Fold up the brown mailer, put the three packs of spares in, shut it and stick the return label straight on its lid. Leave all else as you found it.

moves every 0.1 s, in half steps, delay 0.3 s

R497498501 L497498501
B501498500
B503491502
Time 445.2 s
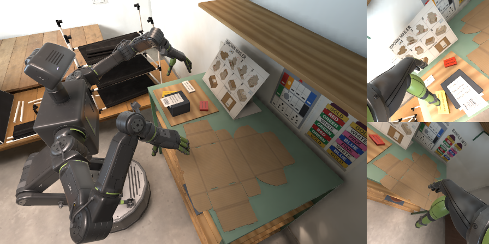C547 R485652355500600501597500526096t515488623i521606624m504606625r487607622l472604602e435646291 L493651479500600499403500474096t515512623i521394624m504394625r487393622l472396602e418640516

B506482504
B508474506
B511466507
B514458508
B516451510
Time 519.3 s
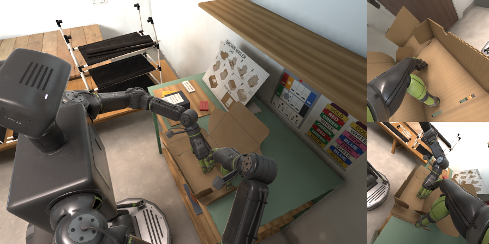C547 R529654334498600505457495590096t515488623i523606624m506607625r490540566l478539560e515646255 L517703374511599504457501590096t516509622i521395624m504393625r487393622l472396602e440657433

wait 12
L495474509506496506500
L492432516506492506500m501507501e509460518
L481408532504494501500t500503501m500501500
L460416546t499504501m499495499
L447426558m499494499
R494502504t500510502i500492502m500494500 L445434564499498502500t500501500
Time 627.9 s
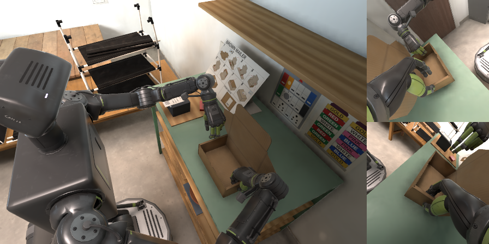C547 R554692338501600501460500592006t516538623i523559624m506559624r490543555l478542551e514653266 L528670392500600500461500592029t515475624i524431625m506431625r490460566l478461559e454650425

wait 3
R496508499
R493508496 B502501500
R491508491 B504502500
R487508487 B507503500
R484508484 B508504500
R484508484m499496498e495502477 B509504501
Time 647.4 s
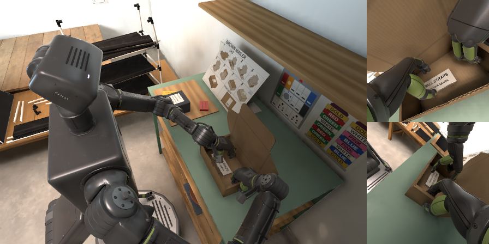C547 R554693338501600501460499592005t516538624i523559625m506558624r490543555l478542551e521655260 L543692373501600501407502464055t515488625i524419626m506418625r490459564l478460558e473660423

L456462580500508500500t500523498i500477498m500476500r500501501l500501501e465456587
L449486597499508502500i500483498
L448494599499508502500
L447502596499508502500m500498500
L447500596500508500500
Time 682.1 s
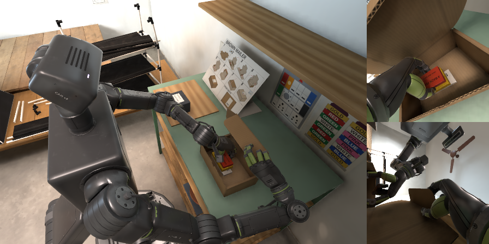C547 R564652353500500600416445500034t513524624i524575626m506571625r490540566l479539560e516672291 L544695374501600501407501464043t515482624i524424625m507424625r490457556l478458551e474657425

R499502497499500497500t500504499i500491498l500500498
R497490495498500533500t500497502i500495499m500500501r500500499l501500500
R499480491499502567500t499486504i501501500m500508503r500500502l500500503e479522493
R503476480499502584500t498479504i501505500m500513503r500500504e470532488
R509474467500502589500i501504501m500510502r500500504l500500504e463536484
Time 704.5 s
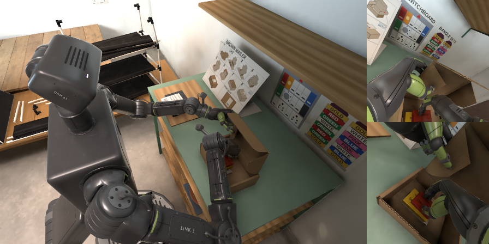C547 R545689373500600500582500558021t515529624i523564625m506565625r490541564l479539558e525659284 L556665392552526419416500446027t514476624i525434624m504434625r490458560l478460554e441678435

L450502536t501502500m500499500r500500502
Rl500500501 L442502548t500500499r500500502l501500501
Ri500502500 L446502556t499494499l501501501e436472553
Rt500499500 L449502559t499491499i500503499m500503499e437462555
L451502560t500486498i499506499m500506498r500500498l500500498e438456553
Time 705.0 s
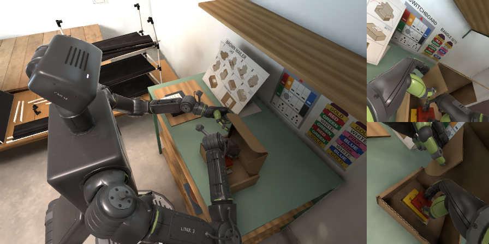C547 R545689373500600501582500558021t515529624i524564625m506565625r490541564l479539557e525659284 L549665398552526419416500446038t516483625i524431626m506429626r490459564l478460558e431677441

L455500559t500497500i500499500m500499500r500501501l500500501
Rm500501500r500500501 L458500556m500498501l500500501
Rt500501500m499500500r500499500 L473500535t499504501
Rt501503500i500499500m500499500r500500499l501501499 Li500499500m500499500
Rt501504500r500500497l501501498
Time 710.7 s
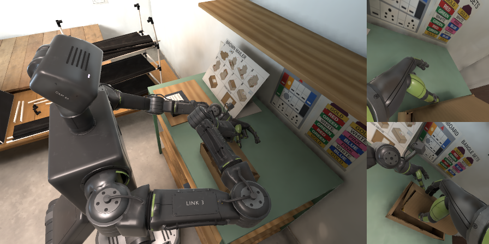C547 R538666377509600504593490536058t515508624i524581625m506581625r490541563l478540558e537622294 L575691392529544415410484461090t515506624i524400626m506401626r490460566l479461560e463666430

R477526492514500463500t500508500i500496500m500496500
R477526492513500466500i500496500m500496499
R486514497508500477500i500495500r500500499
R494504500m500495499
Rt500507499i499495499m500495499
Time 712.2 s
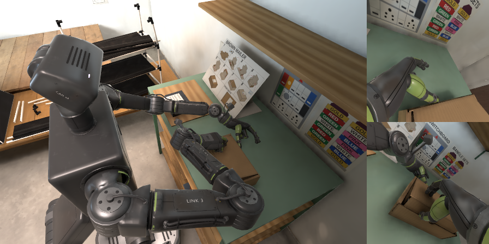C547 R532678375524597509590474535054t514511624i524580625m506580625r490541562l479540557e536630296 L575691392529544415410484461090t515506624i524400626m506401626r490460566l479461560e463666430

R499510497487500534500e501496496
R499508497487500532500
R496504499494500519500i500498500
R496500499
R496502499499500502500
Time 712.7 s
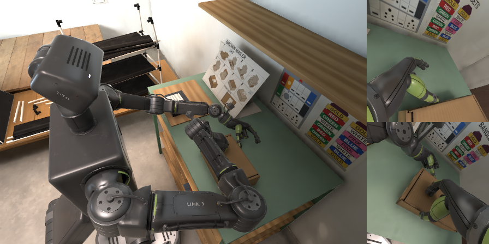C547 R531681374491600496593510536054t514511624i524581625m506580625r490541562l479540557e536629294 L575691392529544415410484461090t515506624i524400626m506401626r490460566l479461560e463666430

hold
Ri500497500
R496498499t501506500i500493500m500495500r500499504l500499503 L496494505t500494500i500505500m500505500
R497480497t501511500i500490500 L487478538t500488500i500511500m500512500
R501458496498496499500t500512500i500491500m500495500l500500502 L477460575503498499500t500489500
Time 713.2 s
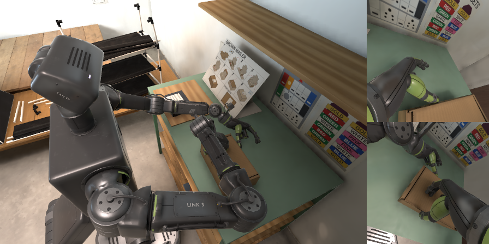C547 R531681374488599496592513536054t514512624i524581625m506579625r490541562l479540557e536629294 L575691392529544415410484461090t515506624i524400626m506401626r490460566l479461560e463666430

R511452491498486499500t500504500m500495500 L466448590503494499500t500491500i500509500m500510500
R520460484497476501500t500503500i500497500m500495500 L458444587504492499500t500495500i500501500m500503500r500499499l500500499
R527472475497468501500t500500499i500499500m500500501 L455444572511498493500i500502500m500504500r500499500l501500500e452476556
R530484472497464501500t501508498i500496499m500498499r500500499l500500499 L454442556516502482500t500490500i500510500m500512500
R533490471497462501500t500499500i500499500m500499500r499500500l500500501 L458446537520508477500t500490500i500510500
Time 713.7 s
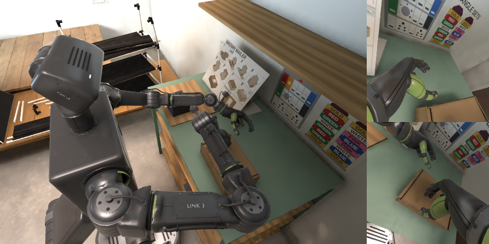C547 R533674373488599493590514542034t515522625i524571625m506572625r491540566l479539559e537625292 L570683407532546417411485458064t515493625i524413626m506414626r490460566l479461560e458664438

R531490470495462503500t500506500i500497500m500496499r500500499l500500499 L461456521521512473500t500490500i500510500m500511500
R531488470496462501500t501511498i499495499m500494498r500500497l500500498 L464458513522512472500t500497500i500506500
R530490472497464501500t500499500i500501500m500501500r500500501l501500500 L465460511520512471500t500497500i500506500
R530490472497462503500m500502501l500500501 L465460510520512471500t500500499i500503499m500502499
R531490470495462503500r500500502 L465464510521512473500t501489498i499507498m500506498r500500498l500500498
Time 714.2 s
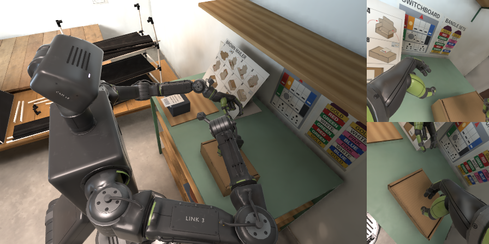C547 R542670365490598486568517571023t515529623i523566625m506568624r490540565l479539558e536622278 L558669420538554425408512462039t515481625i524425626m506428626r490459566l479461560e443660451

R531490470496462501500 L463470511521514473500t500498500i500501500m500499500r500501500l499500500
R530490472497462501500 L460476512522514472500m500498501
R530490472497462503500 L458482513522512472500m500497501r500500501l500500501
R530490472495462503500 L458488513520512471500
R528490472496462501500 L455494515520512471500
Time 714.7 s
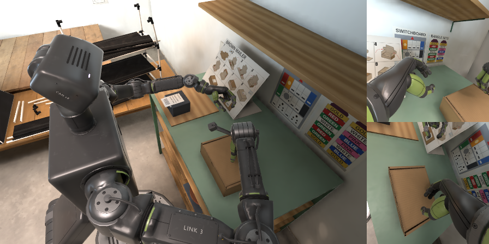C547 R551667358494598480539521590030t515524624i524569625m506570625r490540566l478539559e535621271 L549661423544558432412541478032t515476624i523429625m506429625r490460566l478461559e433661454

R528490472497462501500 L455498515522514472500
R531490470497462503500 L455498515522514472500
R531488470495464503500e502494507 L456498513521512473500
R528490472496462501500e503490509 L453500514521512473500
R528490472496462501500 L453500514522512472500
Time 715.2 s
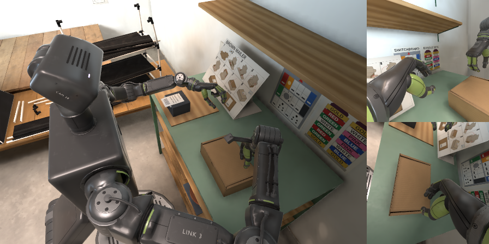C547 R559665350500597476505524597030t515524624i524569625m506570625r490540566l478539559e534622269 L538659428552559438424565499034t515478625i524429626m506429625r490460566l479461560e423667452

R528490472495462503500 L455500515522512472500
R528486473497464503500 L452498518522512472500
R518492483497478501500 L441500520521510473500
L427500524519502475500e443510481
L412500530508488484500e411508475
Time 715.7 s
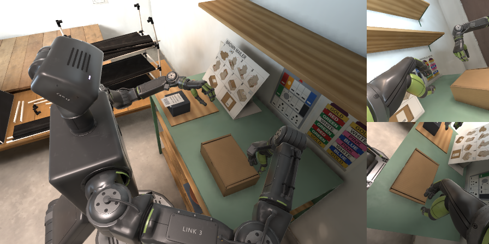C547 R567663344507596474475527593030t515524624i524569625m506570625r490540566l478539559e535620271 L527659432560557444442579519034t515478625i524429626m506429625r490460566l479461560e417673449

L400502534496476492500e389508465
L396504535488470498500e382506455
L398502536485468501500e387502441
L399502536484466503500e397502430
L400504534484466503500e406500422
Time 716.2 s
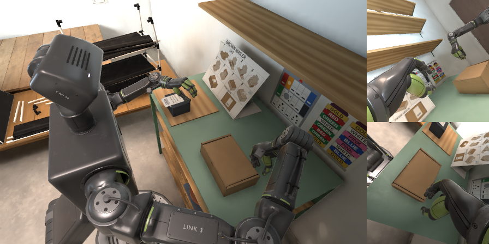C547 R569662342509596474469528591030t515524624i524569625m506570625r490540566l478539559e535619273 L502660441575551457452586518034t515478625i524429626m506429625r490460566l479461560e391676439

L400504534484466503500e416496415
L400502534484466503500
L400500534484464503500
L407502532486466504500
L441500518491480501500
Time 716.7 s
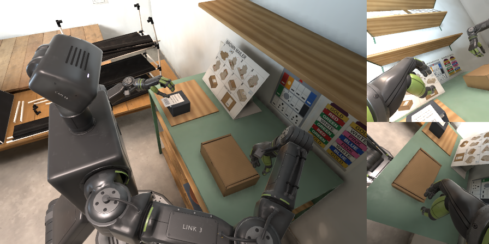C547 R569662342509596473469528591030t515524624i524569625m506570625r490540566l478539559e535619273 L479660450584548474449586493034t515478625i524429626m506429625r490460566l479461560e370676422

L479500506
hold
hold
hold
hold
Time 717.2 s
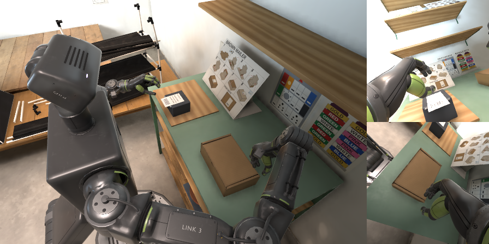C547 R569662342509596474469528591030t515524624i524569625m506570625r490540566l478539559e535619273 L463661456587547486451584477034t515478625i524429626m506429625r490460566l479461560e360674405

L495532496e503508484
L492566493
L494576494498498499500
L499570496
L506562500
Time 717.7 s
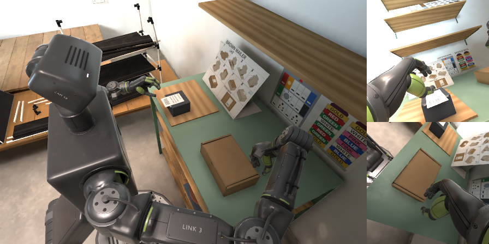C547 R569662342509596473469528591030t515524624i524569625m506570625r490540566l478539559e535619273 L462668455587547486451584477034t515478625i524429626m506429625r490460566l479461560e362676402

L511554504
L520534509e516512514
L529514514
L533502515
L531500515
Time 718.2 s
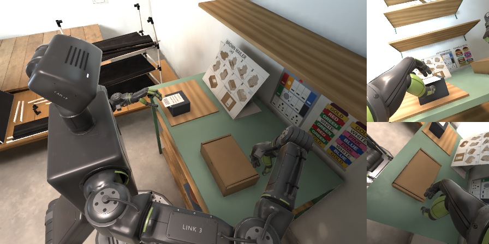C547 R569662342509596474469528591030t515524624i524569625m506570625r490540566l478539559e535619273 L464683455587547486451584476034t515478625i524429626m506429625r490460566l479461560e367682398

L518498508
hold
hold
L498498499t500494500i500506500m500505500
hold
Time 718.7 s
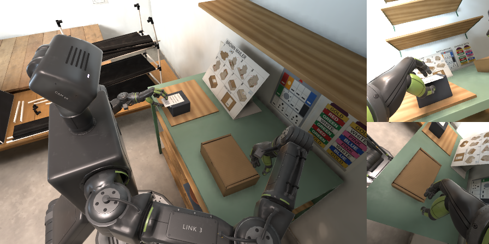C547 R569662342509596473469528591030t515524624i524569625m506570625r490540566l478539559e535619273 L471684459587547486451584476034t515478625i524429626m506429625r490460566l479461560e372684403

Lt500494500i500506500m500505500
Lt500495500i500506500m500505500
Lt500496500i500506500m500505500
Lt500496500i500507500m500505500
Lt500495500i500507500m500505500
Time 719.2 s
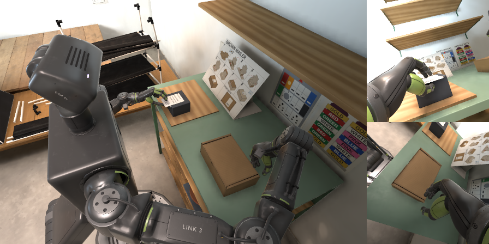C547 R569662342509596473469528591030t515524624i524569625m506570625r490540566l478539559e535619273 L471684459587547486451584476022t515472625i524435626m506434625r490460566l479461560e372684403

Lt500495500i500507500m500505500
Lt500495500i500507500m500506500
Lt500495500i500505499m500506500
Lt500495500m500506500
Lt500498499i500503499m500502499
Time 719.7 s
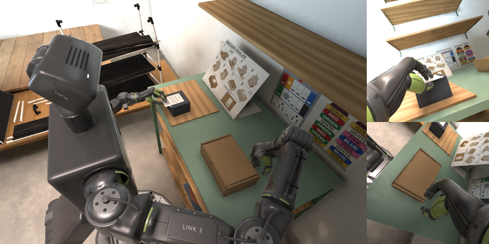C547 R569662342509596473469528591030t515524624i524569625m506570625r490540566l478539559e535619273 L471684459587547486451584476004t515464625i524446626m506443626r490460566l479461560e372684404

Lt500494497i499504499m500503497r500500499l500500499
Lt501490496i498506498m499505496r500500497l500500497
Lt501488496i498506498m499506497l501500497
L498498499r500500497
L498486499t502490497r500500497l501499497
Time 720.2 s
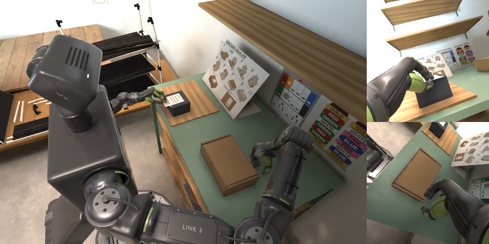C547 R569662342509596474469528591030t515524624i524569625m506570625r490540566l478539559e535619273 L471684459587547486451584476000t515462624i524450625m507445625r490460566l479461559e372684403

L498474499
L498468499r500500497
L498464499r500500497l500500498
L498454499
L499446497t501491497r500499497l500500498e479478520
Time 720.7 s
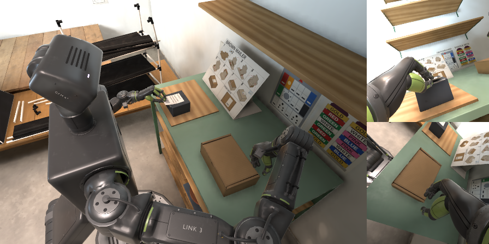C547 R569662342509596473469528591030t515524624i524569625m506570625r490540566l478539559e535619273 L471680459587547486451584476000t515460624i524450626m506447625r490460561l479460554e370683405

L501440496
L507436492
L531448470i498506498r499499499l500499499
L556462447500502500500e494486530
L571476431e502486539
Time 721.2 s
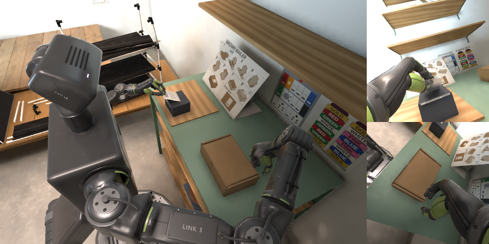C547 R569662342509596473469528591030t515524624i524569625m506570625r490540566l478539559e535619273 L471666458587547486451584476000t515460624i524450626m506447625r491459557l479460552e365677410

L578488425m500503499r500498499l500499499e508482551
L581492421501502498500e515472575
L581490421
L578488423501504498500e547418644
L573490425e576434626
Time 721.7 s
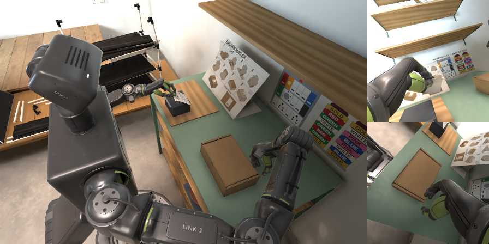C547 R569662342509596473469528591030t515524624i524569625m506570625r490540566l478539559e535619273 L488660443587548485450583477000t515460624i523451625m506447625r490457556l478458551e365674419

L569496432e594474584
L567496432500500500500e601504552
L564494427500502500500e601526525
L562496415e602544502
L555500404e601556481
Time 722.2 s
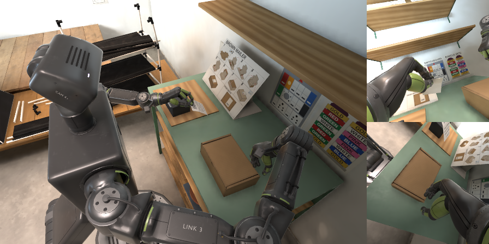C547 R569662343509596473469528591030t515524624i524569625m506570625r490540566l478539559e535619273 L509659424587547484450584478000t515460624i523451625m506447625r490457556l478458550e380660449

L549502396502504501500e598560465
L545502395
L545502397500504500500
L543502396
L542502398501504498500e580546425
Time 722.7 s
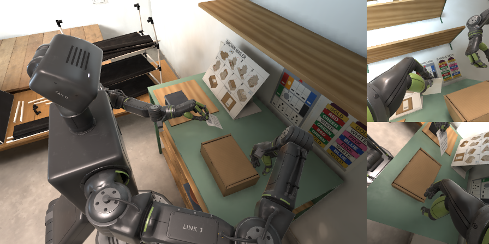C547 R569662342509596473469528591030t515524624i524569625m506570625r490540566l478539559e535619273 L525660398586548482449584479000t515460624i523451625m506447625r490457556l478458550e412675445

L542502398
L542502398500502500500
L532500422500502500500
L514500463
hold
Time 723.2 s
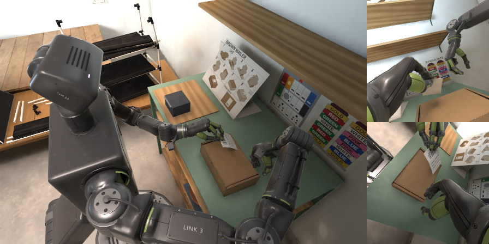C547 R569662342509596473469528591030t515524624i524569625m506570625r490540566l478539559e535619273 L537661373586547480449584480000t515460624i523451625m506447625r490457556l478458550e430685430

hold
hold
hold
hold
L497498503
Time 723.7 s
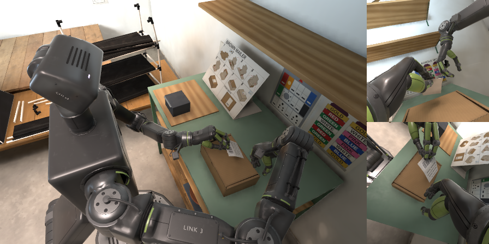C547 R569662342509596474469528591030t515524624i524569625m506570625r490540566l478539559e535619273 L540661365586547480449584481000t515460624i523451625m506447625r490457556l478458550e437687422

hold
hold
hold
L498526499
R495500503 L496552499
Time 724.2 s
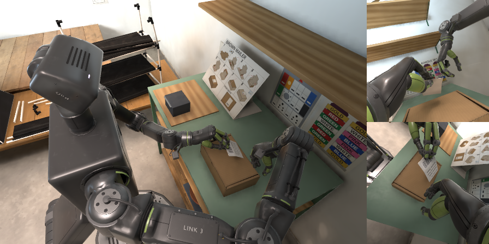C547 R569662342509596474469528591030t515524624i524569625m506570625r490540566l478539559e535619273 L540662366586547480449584481000t515460624i523451625m506447625r490457556l478458550e437687423

R488512517 L492560499
R481524532 L490552499e464516482
R485518527 L488544498e468514481
L486532497e473510485
L491518497
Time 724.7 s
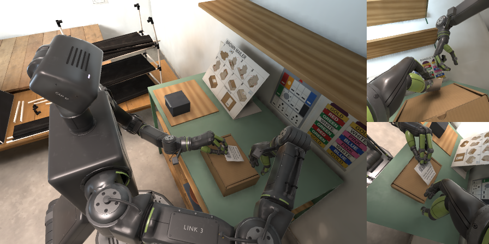C547 R568664344509596474469528591030t515524624i524569625m506570625r490540566l478539559e535620274 L539672365586547480449584481000t515460624i523451625m506447625r490457556l478458550e432689421

L494504498
hold
hold
hold
hold
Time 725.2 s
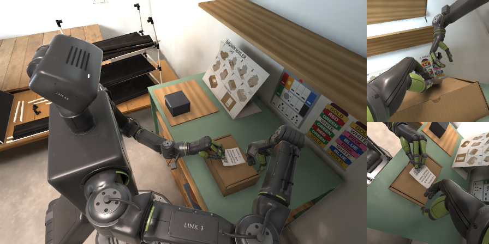C547 R567666346509596474469528591030t515524624i524569625m506570625r490540566l478539559e536621275 L537678365586547480449584481000t515460624i523451625m506447625r490457556l478458550e426692417

hold
R496496501
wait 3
L494502498500496500500
R497498501 L491506495500490500500
L490506492500486500500
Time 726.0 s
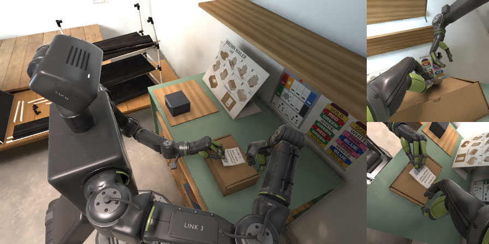C547 R566666346508596474469528591030t515524624i524569625m506570625r490540566l478539559e536621275 L537678365586547480449584481000t515460624i523451625m506447625r490457556l478458550e426692417

R497498501 L489504494500488500500
L492502497500492500500
hold
hold
hold
